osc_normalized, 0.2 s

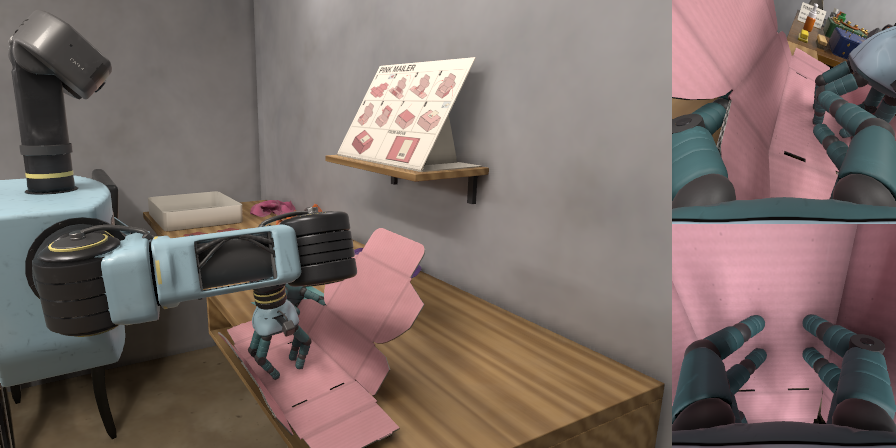R 411 17 18, 16 0 -99, -99 4 -16, 33, tips 19 -25 130, 19 25 131, -19 27 131, -19 -26 130. L 502 95 64, 4 -97 -24, -96 -10 27, 67, tips 18 39 131, 19 -45 131, -19 -39 131, -19 39 131. Base. Camera 42 -861 528, 47 85 -24, 87 -49 0

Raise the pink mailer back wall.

[0.004, 0.000, -0.007, 0.005, 0.118, -0.003, 0.83, 0.000, 0.035, -0.009, 0.000, -0.048, -0.015, 0.000, -0.050, -0.015, 0.000, 0.049, -0.015, -0.030, -0.003, -0.061, 0.033, -0.226, 0.003, 0.14, 0.000, 0.000, 0.000, 0.000, 0.016, -0.003, 0.000, 0.000, 0.000, 0.000, 0.000, 0.000, 0.000, 0.000, 0.000]
